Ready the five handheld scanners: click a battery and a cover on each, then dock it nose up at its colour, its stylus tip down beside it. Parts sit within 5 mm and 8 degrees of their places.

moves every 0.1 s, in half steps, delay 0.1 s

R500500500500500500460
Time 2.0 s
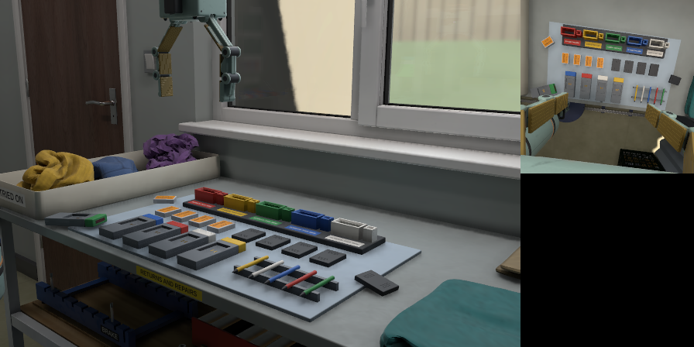C512 R465520540500600500576500434176e377358548

R500508510500500500460
R499520526500500500460
R498538546
R495552562500500500460
R495560572500498500460
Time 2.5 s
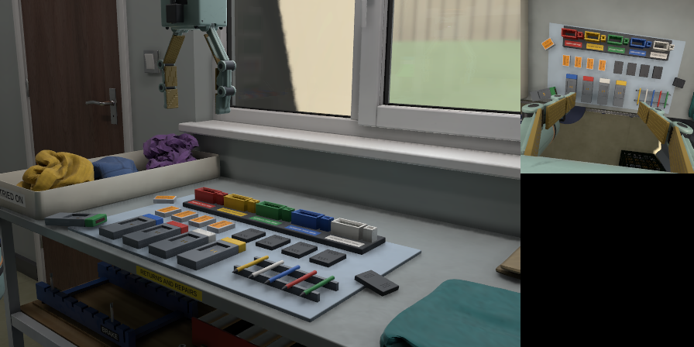C512 R465528549500600499575500434134e381360552

R495560576502498500460
R495560576502500498460
R495562576502500498460
R495562576504500500461
R495562576504498500500
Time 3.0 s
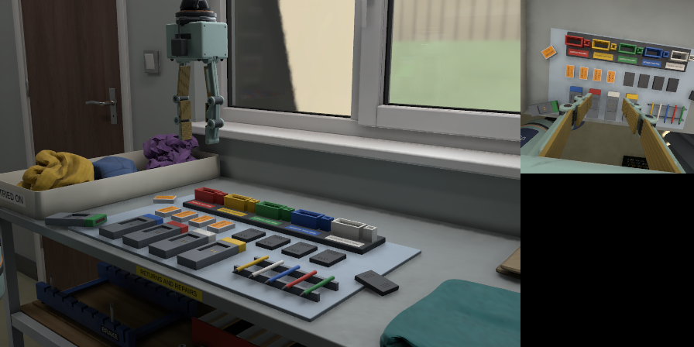C512 R464546571500600499576499435055e393366562

R497556570
R497548562
R496536544
R497524530
R499514518
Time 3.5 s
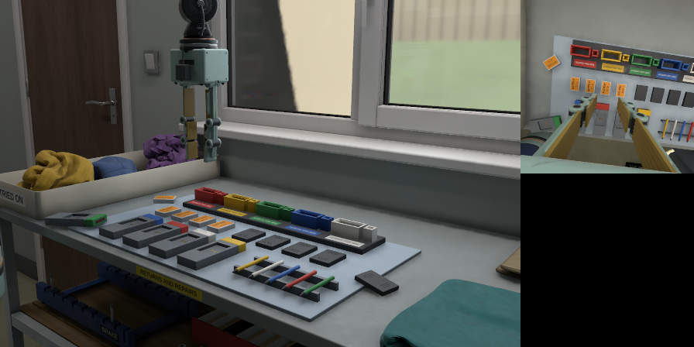C512 R463556584500600499576499435052e401372572

hold
hold
hold
hold
R500502500
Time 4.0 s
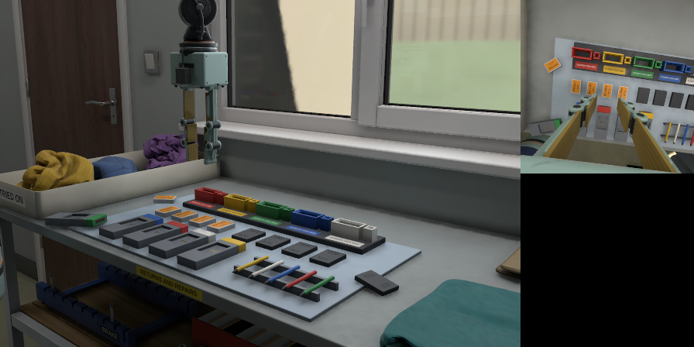C512 R463557585500600500576500435052e402372572

R500508500e500508500
R500520500e500522500
R500534500e500536500
R500546500e504544500
R500552500e508548502
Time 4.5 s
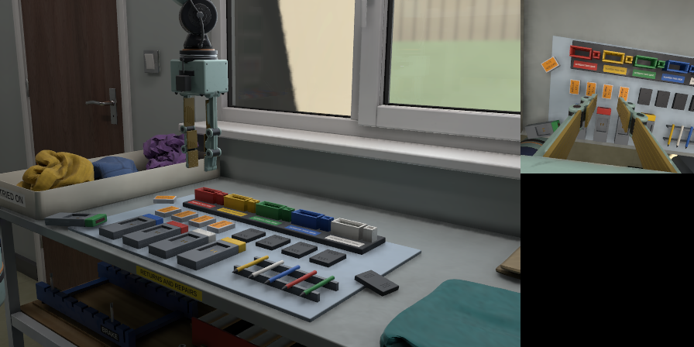C512 R463565585500600500576500435052e402379572

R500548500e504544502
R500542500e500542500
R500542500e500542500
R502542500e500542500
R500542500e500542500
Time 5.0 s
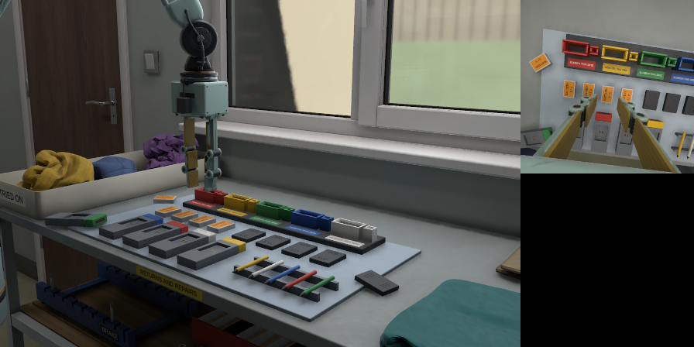C512 R463576585500600500576500435052e403390572

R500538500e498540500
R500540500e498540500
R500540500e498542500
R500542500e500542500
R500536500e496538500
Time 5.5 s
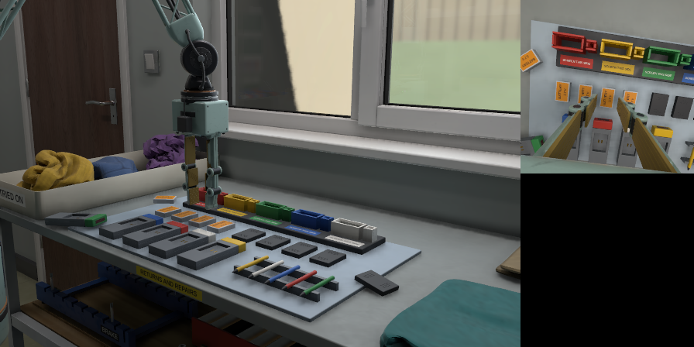C512 R463587585500600500576500435052e403402572

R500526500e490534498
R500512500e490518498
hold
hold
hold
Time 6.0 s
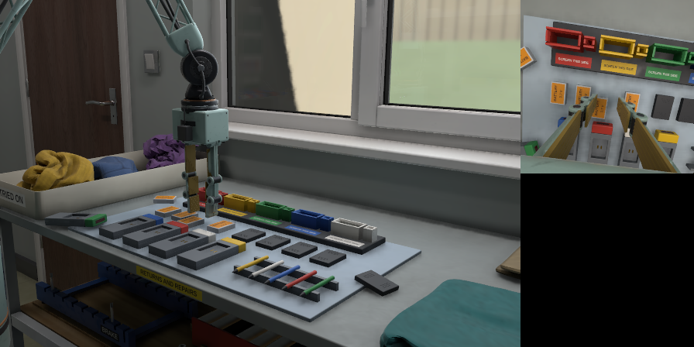C512 R463590585500600500576500435052e401406572

hold
R490498508500480500520
R481496515500456500500
R477492519500434500500
R479494519500422500500
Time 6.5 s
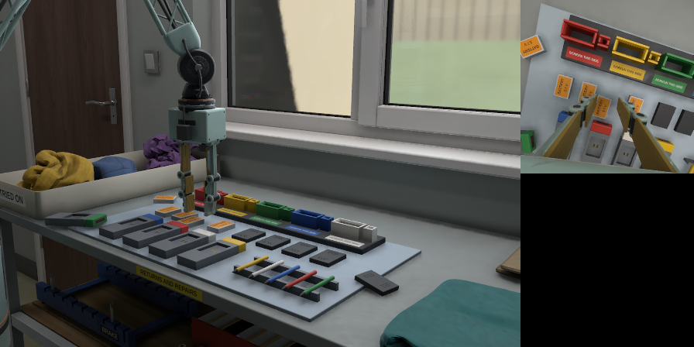C512 R459589588500600500594500467052e399404573

R477494521500414500500
R479494519500412502500
R479494517500412502500
R481496517500412502500
R479500519502418500500
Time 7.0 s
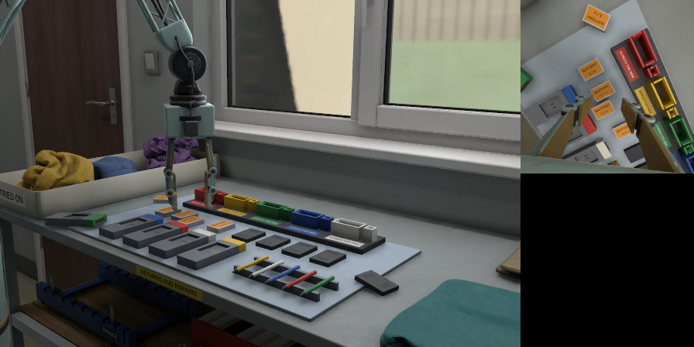C512 R454588592500600499592500539072e395402576

R479506519502426500500
R481512513500442502500
R488518509500462502500
R496516504502482502500
R500508500
